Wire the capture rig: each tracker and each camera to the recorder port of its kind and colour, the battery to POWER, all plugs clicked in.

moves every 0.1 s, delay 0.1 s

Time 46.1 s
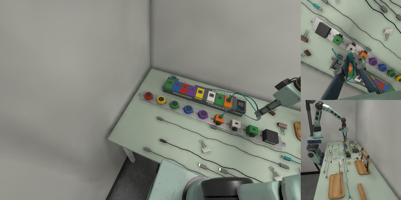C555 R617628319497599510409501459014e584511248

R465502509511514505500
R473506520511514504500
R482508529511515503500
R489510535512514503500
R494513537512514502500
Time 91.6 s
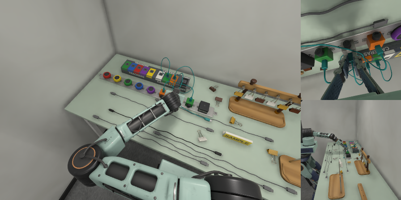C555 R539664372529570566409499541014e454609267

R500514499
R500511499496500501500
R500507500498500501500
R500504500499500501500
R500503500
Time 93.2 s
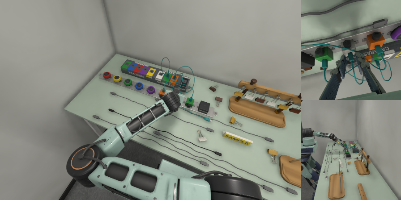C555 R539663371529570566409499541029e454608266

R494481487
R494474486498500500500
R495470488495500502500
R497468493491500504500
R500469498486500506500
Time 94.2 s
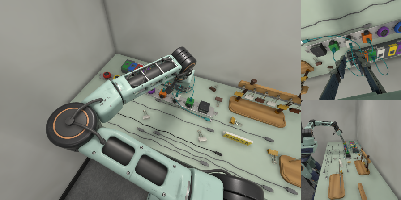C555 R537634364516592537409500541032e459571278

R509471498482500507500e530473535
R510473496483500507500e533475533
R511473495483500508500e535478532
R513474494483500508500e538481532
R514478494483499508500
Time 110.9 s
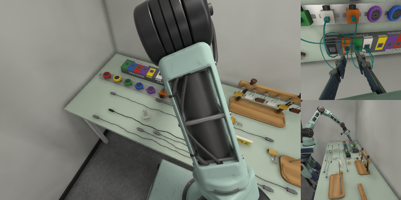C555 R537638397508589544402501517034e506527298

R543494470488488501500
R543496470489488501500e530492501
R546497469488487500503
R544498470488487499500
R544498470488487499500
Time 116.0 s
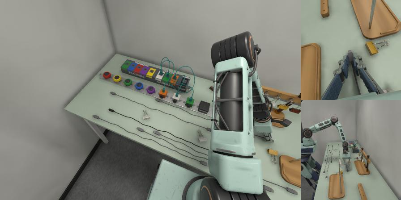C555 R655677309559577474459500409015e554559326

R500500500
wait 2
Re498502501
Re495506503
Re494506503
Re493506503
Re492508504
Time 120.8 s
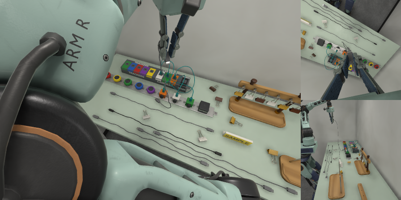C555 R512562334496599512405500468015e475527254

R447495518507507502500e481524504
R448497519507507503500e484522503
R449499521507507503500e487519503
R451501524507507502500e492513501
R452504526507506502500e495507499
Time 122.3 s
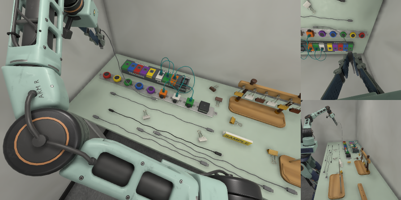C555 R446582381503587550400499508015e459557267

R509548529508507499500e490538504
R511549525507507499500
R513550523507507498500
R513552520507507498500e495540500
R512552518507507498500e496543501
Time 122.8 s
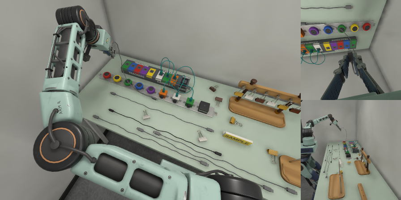C555 R450605395510580559402499519015e455576270

R511552516507507498500e498543501
R511552514507507499500e501542500
R509553511506506498500e503543500
R508549510506506498500e505538501
R506547508505505498500e506535502
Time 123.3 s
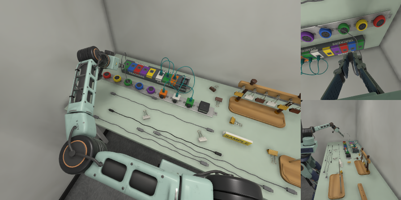C555 R456636404522571567405499533015e454599271

R504540506504504499500e506526501
R502530503503503499500e503513501
R502524503502502499500e503509501
R501519502502502499500e502506502
R501517502e501501502
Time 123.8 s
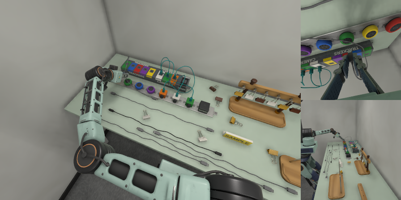C555 R458655407529565570408499539015e457611272

R500513501e501501500
R500508501e501502501
R500503500500501500500e501501501
hold
R500500500500500500500
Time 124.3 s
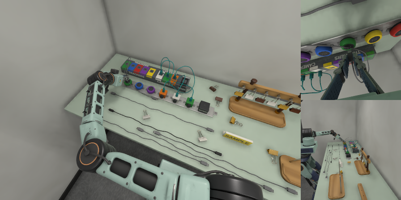C555 R459661408530564570409499540015e457612273

hold
hold
R500502500
R500504500e500499499
R500506500e499496500
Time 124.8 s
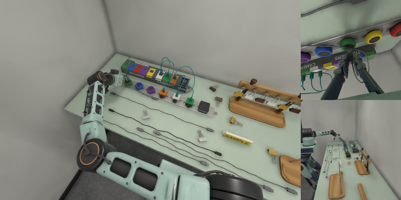C555 R458662408530564570409499541015e457612273

R499507499e499496499
R499507499
R500507500
R499508500
R499509500
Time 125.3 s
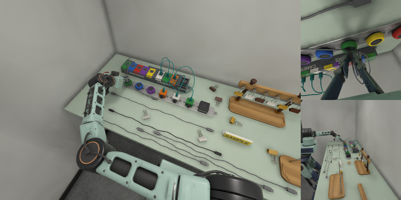C555 R459665408531564571409499541015e457612273

hold
hold
hold
R499510499
R499513499
R500518499497500501500
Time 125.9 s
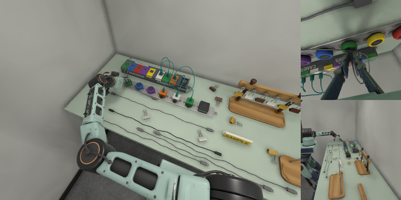C555 R459665408531563571409499541015e457613273

R500523499495500502500
R501526498493500502500
R501527498
R501524498494500502500
R500519499496500502500
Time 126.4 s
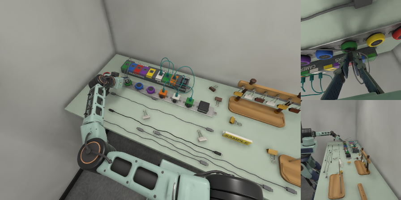C555 R458665409531563572409499540015e457613274

R499515500497501501500
R499512500
R499511500497500502500
hold
R499511500498500501500
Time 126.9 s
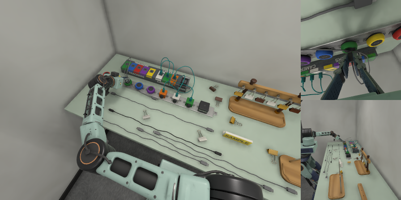C555 R458665408531563571409499541015e457612273

hold
hold
R499508500
R499504500
R499499500
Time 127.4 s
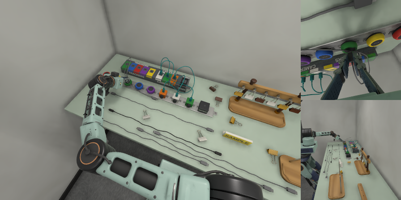C555 R458665408531563571409499541015e457612273

R499494500
R499491501
R500492501
R500496500
R500498500
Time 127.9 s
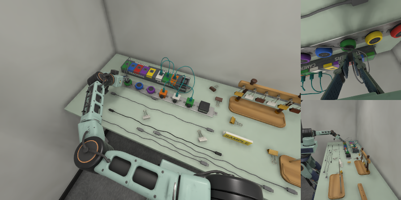C555 R458662408531564570409499541015e457609273

hold
hold
R500503501
R500505501
R501507501e502507501
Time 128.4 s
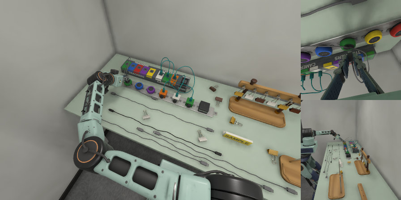C555 R458662408531564570409499541015e457609273

R500507500
R500507500
R500507500
R500506500
R500506500
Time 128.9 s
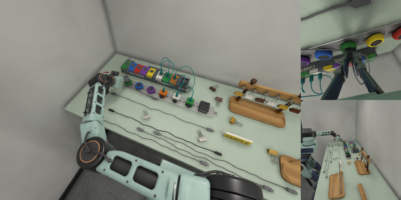C555 R459665408531564571409499541015e457612274

R500506500
hold
hold
R501508500
R501511499
R502516499497500501500
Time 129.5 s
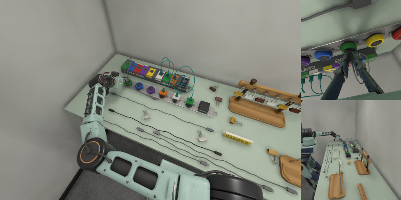C555 R458665408531563571409498541015e457612274

R502520499495500501500
R503522498494500501500
R503523498494501501500
R502516499496501501500
R501511499497501500500
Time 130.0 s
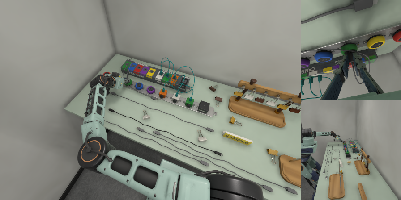C555 R458667409530564571408498540015e457612275

R501507500498500500500
R501504500499500500500
R500503500
hold
hold
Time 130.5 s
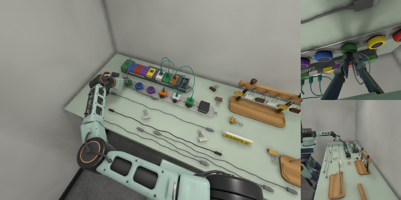C555 R458667408530564571408499540015e457612273

R500501500500500500500
R500500500500500500515
hold
hold
hold
hold
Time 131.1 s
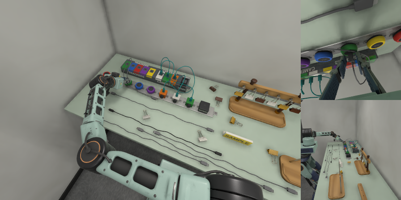C555 R458667408530564571408499540030e458612273

R499498498
R498496496e499501494
R497492492e497500491
R496487488
R494481486
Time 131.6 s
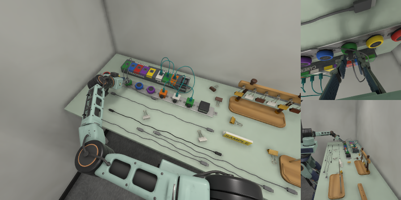C555 R458664405530564571408499540030e457612271

R494479486
R496484489500500500500
R498490494
R500496498
hold
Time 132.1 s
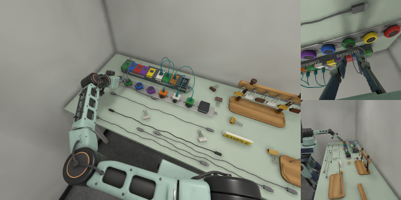C555 R455656400530564571408498540030e453607264

hold
hold
R501500500 B500502500
R504500499 B499504500
R506501499 B498506500
R509500499 B497508500
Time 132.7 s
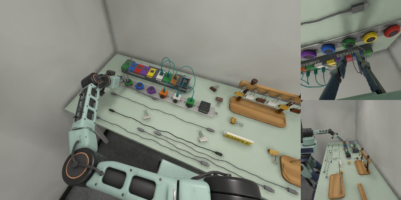C555 R456656400530564571408499540030e454607264

R511500499 B497511500
R512500499e500503495 B497513500
R513500498e499501496 B497514500
R514500498e499499496 B496514500
R514500498 B496514500
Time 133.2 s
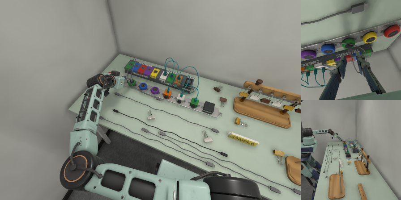C555 R462656399530564571408499540030e453606262

R515500498 B496514500
R513500499 B497513500
R512500499 B497512500
R511501498 B497511500
R509500498 B497509500
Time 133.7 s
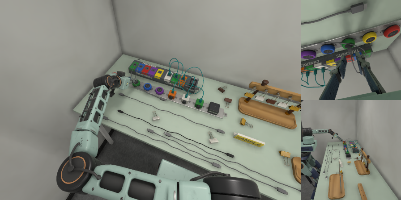C555 R469656398530564571408499540030e452605260

R506499499 B498507500
R504500500
B500501500
hold
hold
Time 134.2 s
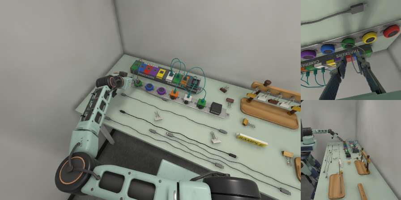C555 R472656398530564571408499540030e452604260

hold
Re499490502
Re497470504
Re498461507
hold
hold
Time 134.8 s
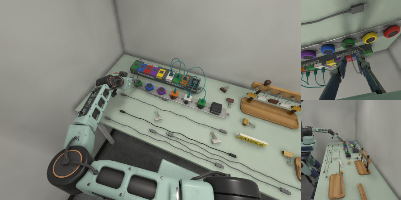C555 R472657398530564571408499540030e451594262

hold
hold
hold
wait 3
R500499500
hold
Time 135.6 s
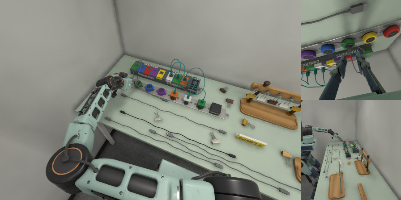C555 R472657398530564571408499540030e451594262

hold
Re510431523
Re530384552
Re536401550
Re535424541
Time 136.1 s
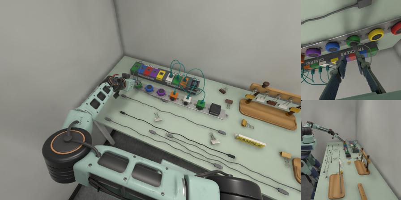C555 R478660397536564568411502545030e452581267

Re534431535
Re530447530
Re526463525
R493495502e520477520
Re515487515
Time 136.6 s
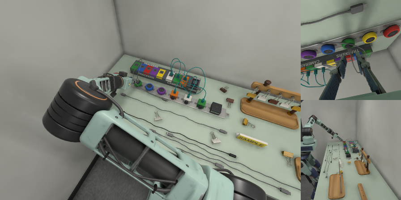C555 R472656398530564571408498540030e465556281

hold
hold
hold
R502496499
R506491498
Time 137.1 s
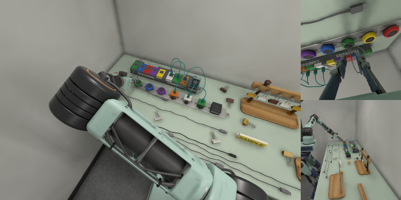C555 R472656398530564571408499540030e469552285

R513482495499499500500
R520476492497497500500e517468495
R526477489494494501500e527460499
R532483486490492502500e536457503
R534487485488491502500e546457508
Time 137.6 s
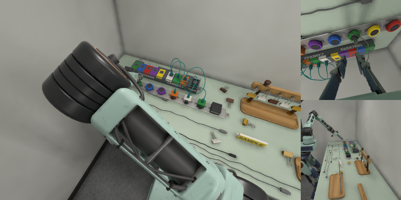C555 R482646393525569568406500534030e476540282

R534489485488490502500
R534490485487490502500
R533490485487490503500
R532489486488490503500
R530489487489491502500
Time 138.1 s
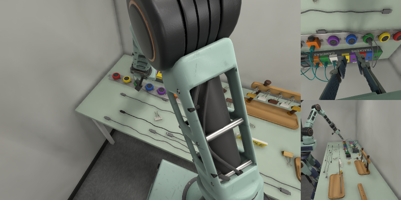C555 R500640385510583554401501516030e505519287

R521492491492493501500
R512496494495496501500
R504499497497498501500
hold
hold
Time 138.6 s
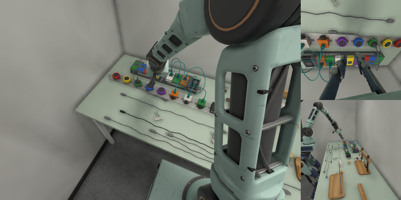C555 R508637381503589546400500506030e527513289

hold
hold
B500502500
B499505500
B497510500
B496514500
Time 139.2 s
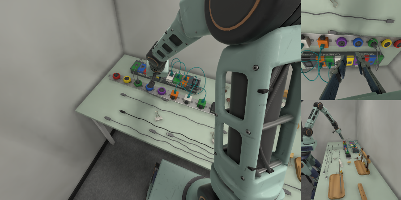C555 R508637381503589546400500507030e527514289

B495518500
B494522500
B493525501
B492528501
B491531500
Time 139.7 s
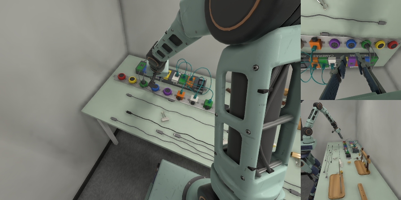C555 R508637381503589546400500507030e525514290

B491534500
B490536500
B490536501
R501500500 B490537501
B490538500
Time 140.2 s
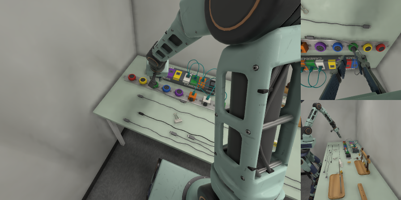C555 R508637381503589546400500507030e527514289

B489538500
B489537500
B490536501
B491535501
B491533500
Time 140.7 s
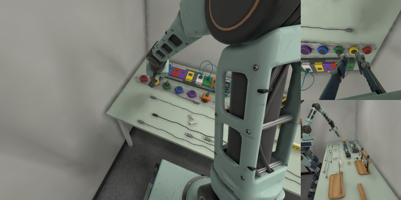C555 R508637381503589546400500507030e527514289

B491532500
B492529500
B493525500
B494521500
B495519501
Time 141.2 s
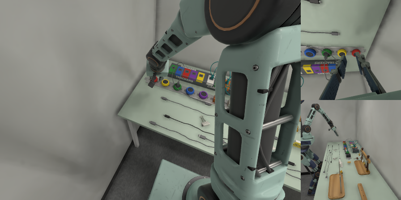C555 R508637381503589546400500507030e526514289

B496515501
B497510500
B498506500
hold
hold
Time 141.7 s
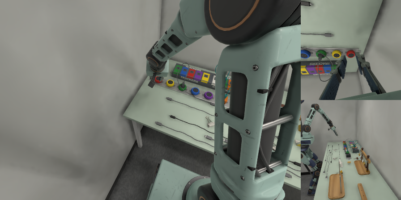C555 R508637381503589546400500507030e527514289

hold
R503500499499499500500
R508499499497497500503
R518498498494493500500
R527497497491489500500
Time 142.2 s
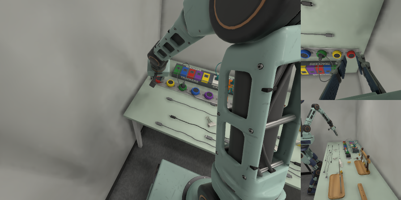C555 R510637381502590544400500505032e530513290

R532498496489486500500
R534499496488485499503
R534499495488485498500
R534500495488485498500
R535501496488485497500
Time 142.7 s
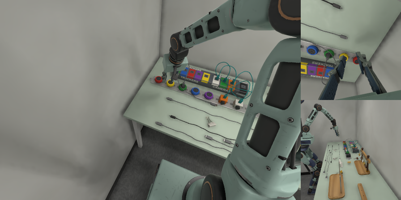C555 R526636378496597526402501481036e552516293

R534502496488486496503
R533502496489485495500
R533503496490485495500
R533503496490486494500
R533504497489486493503
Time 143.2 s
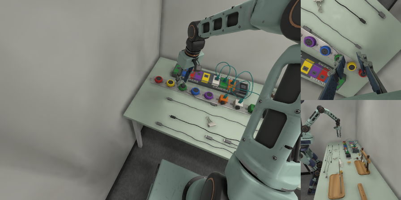C555 R545637376498600503411500454039e563523299

R532504497490486493500
R532505496491485492500
R531506495491485491500
R530507496491486491503
R530508496492486491500e502512510
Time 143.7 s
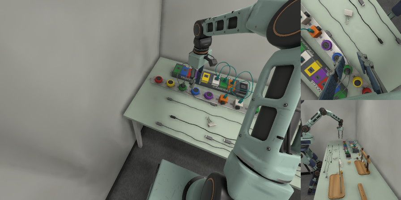C555 R562639373513598486427500432042e565531306

R530509496493485490500
R529510496493486490500
R528511496494486489500
R528512496495486489500
R527514495495485489500
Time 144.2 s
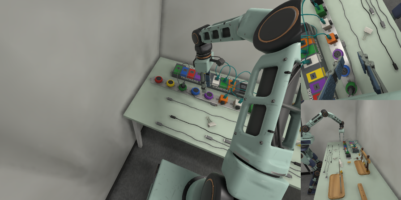C555 R578644371535591479448500415045e565536310

R525517495495485489500
R524519495496486488500
R521522495497486488500
R517525496497486489500
R513527497498487490500
